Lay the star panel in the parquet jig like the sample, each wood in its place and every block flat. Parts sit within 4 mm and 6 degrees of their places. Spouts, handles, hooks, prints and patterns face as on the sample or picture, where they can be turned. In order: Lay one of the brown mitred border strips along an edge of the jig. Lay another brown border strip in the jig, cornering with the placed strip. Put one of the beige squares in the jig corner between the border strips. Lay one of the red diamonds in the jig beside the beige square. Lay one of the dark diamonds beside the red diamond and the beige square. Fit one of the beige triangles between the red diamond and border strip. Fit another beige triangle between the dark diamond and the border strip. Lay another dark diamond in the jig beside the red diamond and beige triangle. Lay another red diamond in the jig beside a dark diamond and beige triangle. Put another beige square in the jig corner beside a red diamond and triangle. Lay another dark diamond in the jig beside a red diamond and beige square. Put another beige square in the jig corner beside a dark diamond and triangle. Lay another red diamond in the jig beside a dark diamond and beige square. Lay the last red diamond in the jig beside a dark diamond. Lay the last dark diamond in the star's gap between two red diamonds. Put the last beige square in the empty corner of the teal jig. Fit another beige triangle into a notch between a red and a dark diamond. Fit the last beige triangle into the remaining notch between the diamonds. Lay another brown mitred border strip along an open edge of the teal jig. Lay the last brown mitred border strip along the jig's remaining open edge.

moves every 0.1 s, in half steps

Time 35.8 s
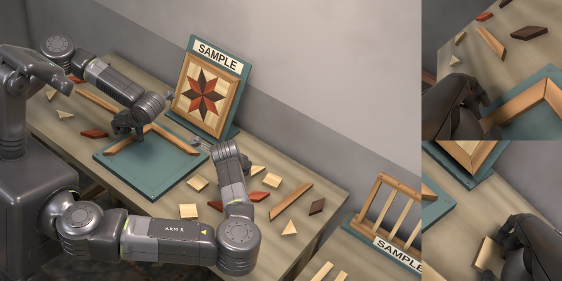C542 R539762505496600502551500586026t516519606i516576607m506544572r490540564l479539558e532707404 L463756538504600504575500433020t517478607i517429608m506457567r490458558l478459553e411692549

Rm500500497 L472474534500504500500m500500506r500501504l501502505
Rm500500497r500501498l500501498 L458480553500508500500m500499504r500500504l500500503
R497492500 L448488568500510500500m500499503r500500502l500500503
R497470500t500506499i501494498m500500497r500501498l500501498 L440494580500510500500r500500502
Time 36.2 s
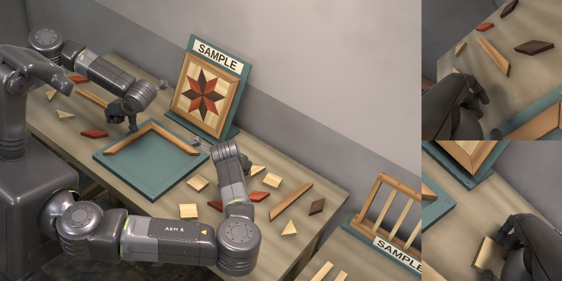C542 R539762505496600502551500586026t516519606i516576608m506544569r490541561l479540555e532707404 L456752548504600504572500430025t517481606i517426607m506457573r490459564l478461557e401690554

R495450503 L434494588500512500500
R481440510t501507499i501492498m500500497r499500497l500501498 L430496590499512502500r500501501l501500501
R465450520498502499500 L430496590499514502500r500501501
R446462530500504497500t501508498i501491498m500501498r500501497l500501498 L433498590502512501500
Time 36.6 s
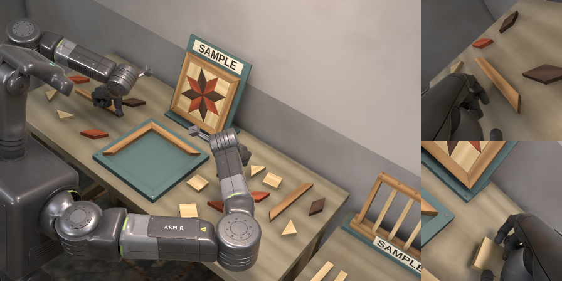C542 R536753507496600502551500586026t517519607i517576607m506544565r490541559l478541553e532704406 L443752565504600502566499424025t517481606i517426607m506456574r490460565l479461559e383690561

R433478540498506499500 L436498585502512501500r500500501
R422486547500506500500 L439498582502512501500
R415492551500506500500m500500498r500501499l500500499 L443498577500512500500
R408494553501506498500 L444498573500510500500
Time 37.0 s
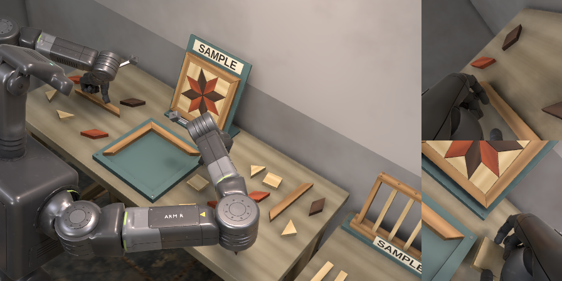C542 R522750516497600502555500584026t517519607i516576608m506545564r490542557l478542552e532702418 L432752582504600502559500419025t517481606i517426607m506456574r490460566l479461559e367691564

R403496557498508499500 L447498570500508500500
R399498559498508499500 L448498568500510500500
R397498560500508500500 L449498567500510500500
R399500559500508500500 L448500568502510501500
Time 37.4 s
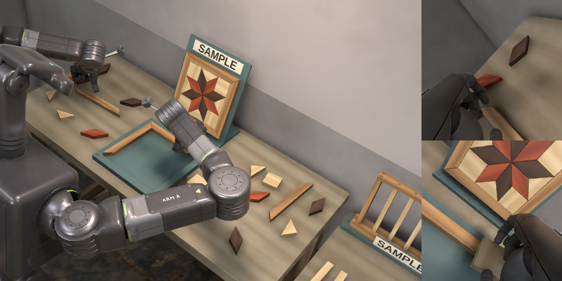C542 R503750528498600501559500581026t517519607i516576608m506545563r490543556l478542551e528700437 L422752596504600501553499415025t517481606i517426607m506456574r490460566l479461559e355694563

R403500557500508500500 L447502570502510501500
R407504555500508500500 L444506573502510501500
R415506549501506498500 L445512572501510498500
R434514538501504498500 L456526559501508498500
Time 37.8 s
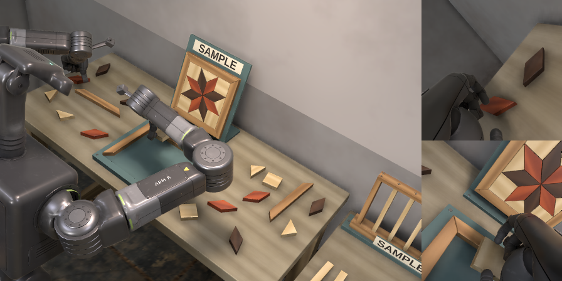C542 R484751539498600501563500577026t517519607i516576608m506545563r490543556l478542551e519699456 L411754610503600501547500412025t517481606i517426607m506456574r490460566l479461559e346697562

R453516525500504500500 L468530541500506500500
R477512512 L485520518
hold
L503496497503500500500
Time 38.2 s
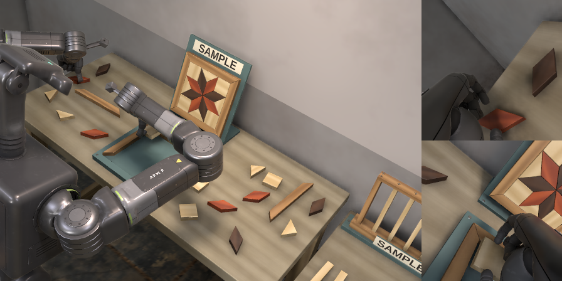C542 R478753543498600501565500576026t517519607i516576608m506545563r490543556l478542551e515700462 L407758616503600501545499411025t517481606i517426607m506456574r490460566l479461559e344699562

hold
hold
L500498497
R501502496503498503500 L503508497
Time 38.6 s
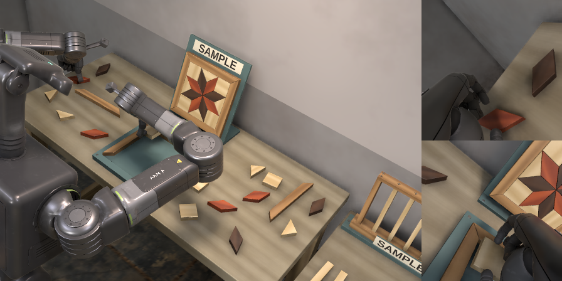C542 R478753543498600501565500576026t517519607i516576608m506545563r490543556l478542551e515700462 L407758616503600502545500411025t517481606i517426607m506456574r490460566l479461559e344699562

R502510494506498505500 L503520497
R504514493506498505500 L503524497
R503516497 L501516498
R500512500
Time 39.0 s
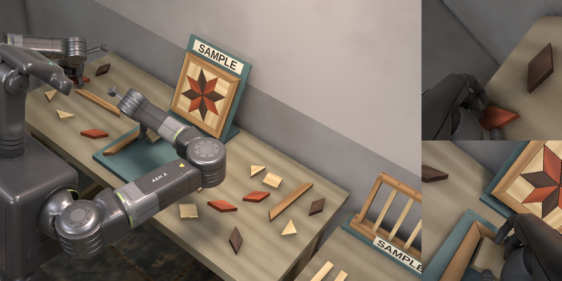C542 R479756542496600504564500577026t517519607i516576608m506545563r490543556l478542551e516702460 L407762616503600502545500411025t517481606i517426607m506456574r490460566l479461559e344701563

R499510502
R500506503
R500504503
hold
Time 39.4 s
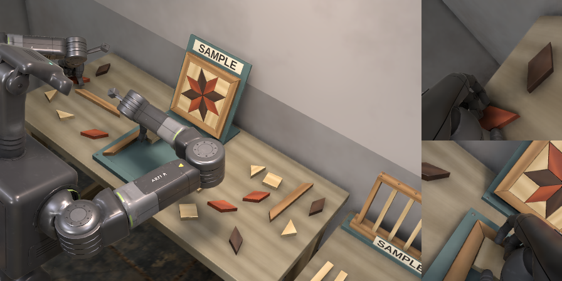C542 R478758543496600504564500577026t517519607i516576608m506545563r490543556l478542551e516704461 L407763616503600502545500411025t517481606i517426607m506456574r490460566l479461559e344701563

R500498500
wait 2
Rt500506498i501494498 Lt500497500i500504500
Rt500501500i500499500 Lt501491500i501509500
R501496498t500499500i500501500 L503498497t500497500i500501500
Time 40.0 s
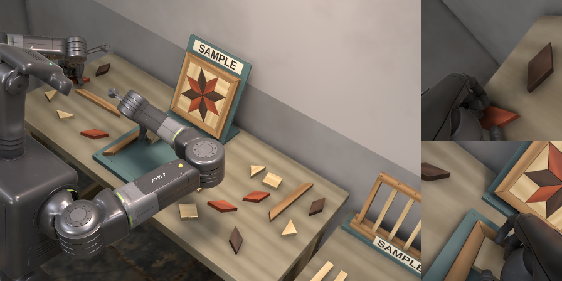C542 R478758543496600504564500577027t517518607i516576608m506545563r490543556l478542551e516704461 L407762616503600502545500411017t517476606i517431608m506456574r490460566l479461559e344701563

R501492498t499498500i500502500 L503498497500498500500t500502500i500501500
R501488498t499498501i500503500 Lt499501499i500502499
R500480497t499498501i499503501m500500502r500499501l500499501 L500496497t500498499i501506499m500500498r500500498l500500498
R505474494m500499506r500498504l500500503 Lt500496499m500500497r500500497
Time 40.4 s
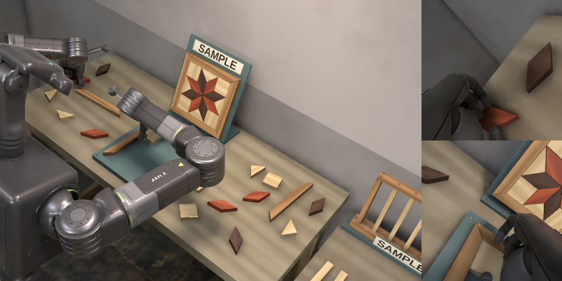C542 R479756544496600504564500577031t516516608i516579608m506544564r490542557l478541552e516703461 L408763616503600502546500411018t517477606i517432607m506456573r490460565l479461558e345701563

R522474487500506500500t500499500r500499504l500499503 Lt501495499i501505499m500500497r500500497l500500497
R543480476500512500500t500499500m500500506r500497504l501497504 Lt500494499i501506498m500500497r500500497
R569486464500520500500m500500506r500499505l501498504 Li501507498m500500497r500500497l501499498
R587490455500524500500m500500505l501499503 L500490497t500493498i501508497m500500497r500500497l501499498
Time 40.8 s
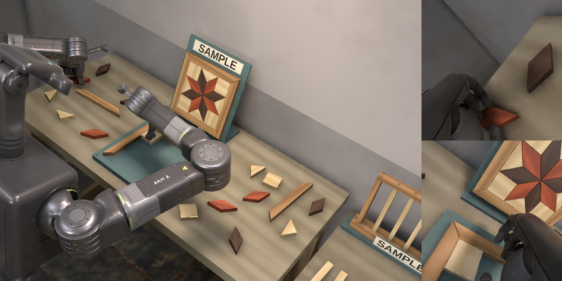C542 R488752539496600505571500571032t516515608i516579609m506544572r490540563l479539557e519701456 L407762616503600502546500411017t517476607i517432608m506456569r490460561l479460555e345701563

R596494450500526500500r500501503 L500470497t500492498i501509497m500500497r500500497l500499498
R598496449500528500500l500500502 L504450493500502500500
R601498449500528500500r500500502 L515442479500508500500t501492497m500500497r500499497l500500498
R602498447498528499500 L531448460500516500500
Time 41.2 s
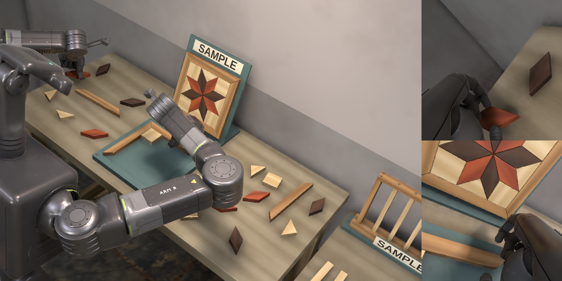C542 R508752529497600505582500557032t516515608i516579609m506544574r490540566l478539559e526701443 L409754614503600501543500410017t517476607i517432608m506456565r490459558l479460553e344699562

R602498447498528499500 L549464439500524500500m500499497l500499498
R603498448498530499500 L561476424500530500500
R602498450500530500500 L569486414499534502500t500492497i502509496r499499499
R601498449500528500500 L570492413499534502500
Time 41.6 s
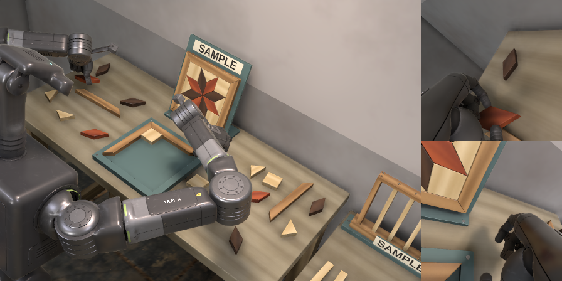C542 R528752520498600505592500539032t516515608i516579609m506544574r490540566l478539559e529702432 L421750599503600501524500403017t518476607i517432608m506455563r490458557l478459552e346697562

R602498447500528500500 L573496410500534500500
R602498447498528499500 L571498409500534500500r500498499
R602498450498530499500 L571498409500536500500
R599498450498528499500 L570498410499536502500
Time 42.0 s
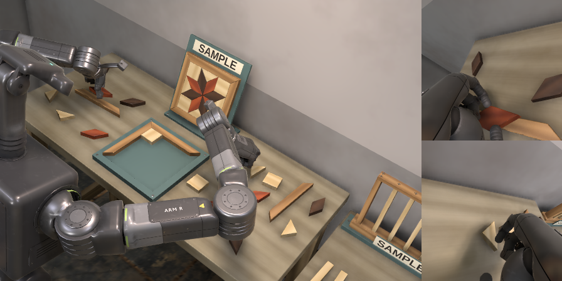C542 R548752510499600505598500521032t516515608i516579609m506544574r490540566l478539559e531703423 L435750582503600500500500400017t518476607i518432608m506455563r490457556l478459551e353697564

R601498449500528500500 L572498411500536500500
R601498449500528500500 L572498411500536500500
R599498450500530500500 L570498410500534500500
R599498450498528499500 L570496410500536500500
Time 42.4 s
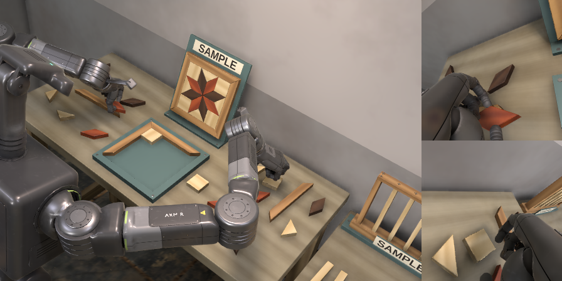C542 R568752500499600504600501501032t516515608i516579609m506544574r490540566l478539559e532704418 L449750564502600500477500403017t518476607i518432608m506455563r490457556l478459551e365696565

R595496452498528499500 L569498412500534500500
R594496453500526497500 L570498410498536499500
R588496457500524497500 L570500410499536502500
R580498460498522499500 L569500414500534500500
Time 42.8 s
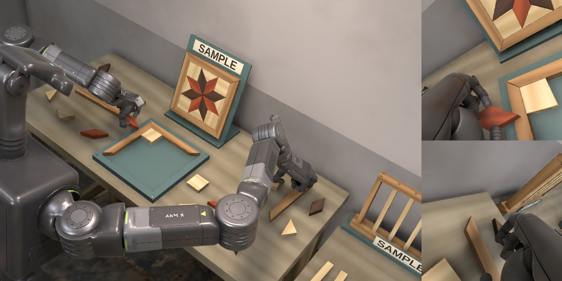C542 R587752491500600504599500484032t516515608i516579609m506544574r490540566l478539559e532704418 L464750547501600499454500411017t518476607i518432608m506455563r490457556l478459551e379697563

R571498463500522500500 L568502416500534500500
R561500468501520498500 L559508424498530499500
R556504471500516497500 L547514438498524499500
R549512476498514499500 L533516455498518499500
